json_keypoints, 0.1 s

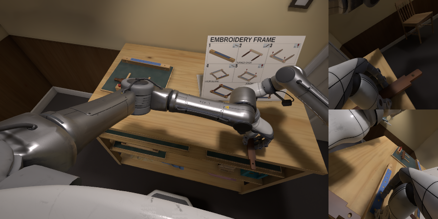R 612 -220 41, 0 4 -100, -3 100 4, 16, tips 15 28 134, 16 73 135, 7 48 80, -11 43 71. L 445 -274 34, -11 -2 -99, 1 100 -2, 23, tips 15 -30 134, 25 -69 136, 6 -69 135, -12 -69 132. Base. Head 13 55. Camera 126 14 633, 56 13 -82, 23 -97 0
{"right": {"points": [611.0, -224.0, 160.7, 612.1, -237.6, 40.1, 611.1, -201.4, 41.5], "thumb": [14.9, 28.0, 134.1], "index": [16.4, 73.4, 135.2], "middle": [6.6, 47.5, 80.1], "ring": [-10.8, 43.4, 71.4]}, "left": {"points": [458.2, -272.2, 153.3, 445.3, -252.9, 33.6, 444.8, -295.5, 34.4], "thumb": [15.2, -30.4, 134.3], "index": [25.2, -69.2, 135.6], "middle": [6.1, -69.3, 135.4], "ring": [-12.0, -68.8, 131.6]}, "base": [0.0, 0.0, 0.000], "head": [0.229, 0.960]}

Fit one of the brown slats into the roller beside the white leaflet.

{"right": {"points": [611.0, -224.8, 158.4, 611.8, -238.1, 37.8, 610.8, -201.6, 39.3], "thumb": [14.9, 27.4, 133.8], "index": [16.2, 73.7, 135.2], "middle": [6.5, 47.4, 80.1], "ring": [-10.8, 43.6, 72.0]}, "left": {"points": [459.7, -272.2, 136.3, 447.2, -261.3, 16.6, 447.1, -288.7, 17.3], "thumb": [17.2, -53.4, 127.3], "index": [23.6, -56.3, 131.6], "middle": [5.8, -63.4, 133.4], "ring": [-11.7, -64.3, 129.7]}, "head": [0.228, 0.960]}
